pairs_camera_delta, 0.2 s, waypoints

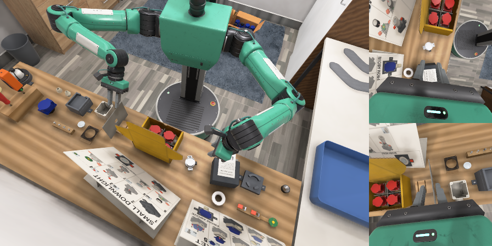R -326 -88 921, -23 86 46, -91 -35 20, 27. L 108 101 757, -34 33 88, 41 -79 45, 30. Base. Camera 964, 5 -47 -88

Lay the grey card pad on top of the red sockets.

R: position x=-2 y=+4 z=+5 rotation rx=+0.0 ry=+0.0 rz=+0.3 | L: position x=+0 y=+0 z=+0
